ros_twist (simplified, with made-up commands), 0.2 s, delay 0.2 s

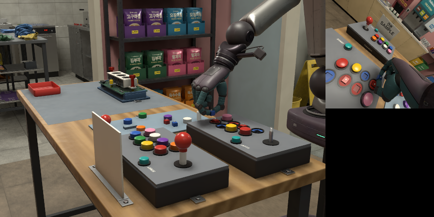R 555 80 66, 0 0 -100, 98 20 0, 4, tips 18 32 106, 18 59 108, 6 44 71, -10 41 63, -21 40 57. Camera 1038 922 363, -36 -89 -28, -92 38 -1

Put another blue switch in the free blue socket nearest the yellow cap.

twist: {linear: {x: -0.006, y: 0.021, z: -0.017}, angular: {x: 0.01, y: 0.00, z: -0.05}}
gripper: {position: 0.000}
thumb: {thumb_x: 0.000, thumb_y: 0.000, thumb_z: 0.000}
index: {index_x: 0.005, index_y: -0.002, index_z: 0.000}
middle: {middle_x: 0.000, middle_y: 0.000, middle_z: -0.010}
ring: {ring_x: 0.000, ring_y: 0.000, ring_z: 0.000}
little: {little_x: 0.000, little_y: 0.000, little_z: 0.000}
